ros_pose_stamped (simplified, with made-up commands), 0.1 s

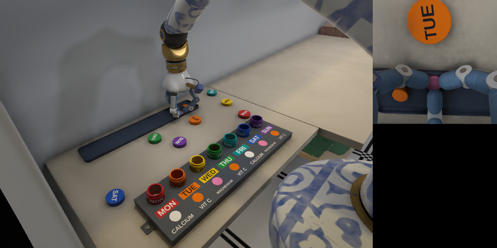R 626 -66 9, 1 0 -100, 50 86 0, 14, tips 0 -16 133, 12 7 132, -13 7 133. Base. Camera 132 347 395, 62 -55 -56, -69 -72 -5
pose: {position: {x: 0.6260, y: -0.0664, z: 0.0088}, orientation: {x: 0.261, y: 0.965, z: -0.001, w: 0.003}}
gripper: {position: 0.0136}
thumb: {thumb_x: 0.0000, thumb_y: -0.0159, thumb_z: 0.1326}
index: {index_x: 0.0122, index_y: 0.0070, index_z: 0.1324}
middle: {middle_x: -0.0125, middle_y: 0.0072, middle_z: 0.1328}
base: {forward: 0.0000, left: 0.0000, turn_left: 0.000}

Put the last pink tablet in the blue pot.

pose: {position: {x: 0.6240, y: -0.0669, z: 0.0152}, orientation: {x: 0.261, y: 0.965, z: -0.001, w: 0.003}}
gripper: {position: 0.0000}
thumb: {thumb_x: 0.0000, thumb_y: -0.0134, thumb_z: 0.1300}
index: {index_x: 0.0082, index_y: 0.0042, index_z: 0.1289}
middle: {middle_x: -0.0087, middle_y: 0.0046, middle_z: 0.1291}
base: {forward: -0.0001, left: -0.0002, turn_left: 0.000}
